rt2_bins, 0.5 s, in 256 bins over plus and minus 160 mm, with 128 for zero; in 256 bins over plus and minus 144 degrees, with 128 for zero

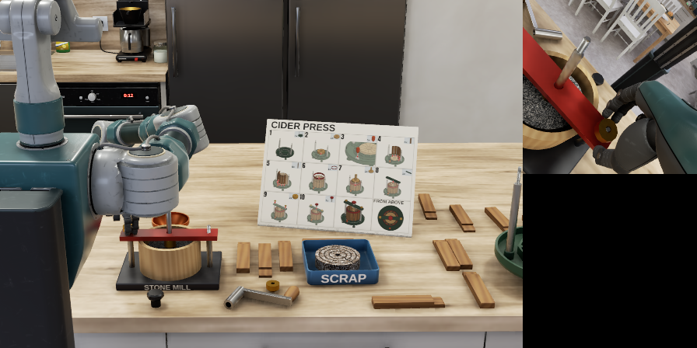R 538 -29 129, -3 -2 -100, -94 -33 4, 39, tips 15 20 124, 23 73 126, 6 74 125, -10 40 66, -22 39 60. Base. Camera -1107 -382 879, 94 2 -35, 2 -100 0

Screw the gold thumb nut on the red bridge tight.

0 127 128 128 128 128 112 225 128 136 128 128 123 128 128 122 128 128 128 128 128 128 128 128 128 128
